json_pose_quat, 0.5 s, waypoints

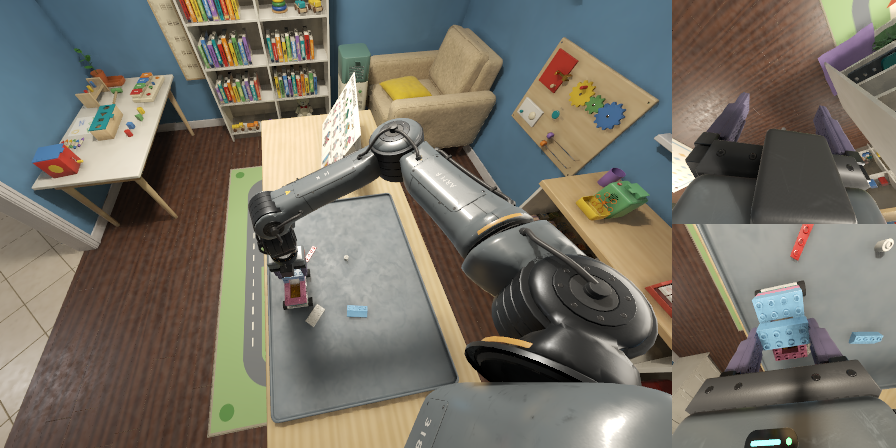R 465 -208 125, 0 0 -100, -74 -68 0, 62. L 206 611 97, 0 0 -100, 0 -100 0, 94. Base. Head -55 58. Camera 200 -57 831, 31 -44 -85, -82 -58 0
{"right": {"position": [0.465, -0.208, 0.125], "rotation": [0.002, 0.916, -0.402, 0.000], "gripper": 0.062}, "left": {"position": [0.206, 0.611, 0.097], "rotation": [0.000, 1.000, 0.000, 0.000], "gripper": 0.094}, "base": [0.000, 0.000, 0.000], "head": [-0.958, 1.007]}

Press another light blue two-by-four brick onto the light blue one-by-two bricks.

{"right": {"position": [0.466, -0.209, 0.126], "rotation": [-0.002, 0.917, -0.398, 0.002], "gripper": 0.052}, "left": {"position": [0.207, 0.611, 0.098]}}
